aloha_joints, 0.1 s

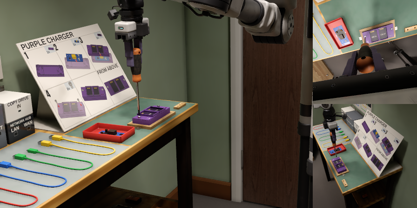R joints -71 109 79 120 68 89 -30, 636 45 202, 0 -1 -100, -37 -93 1, 32. Torso joints 614. Camera 292 1515 518, 18 -94 -29, -98 -18 -5
[-1.232, 1.899, 1.384, 2.102, 1.191, 1.552, -0.518, 0.29, 0.614]

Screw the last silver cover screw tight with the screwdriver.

[-1.240, 1.903, 1.386, 2.100, 1.188, 1.549, -1.048, 0.20, 0.615]
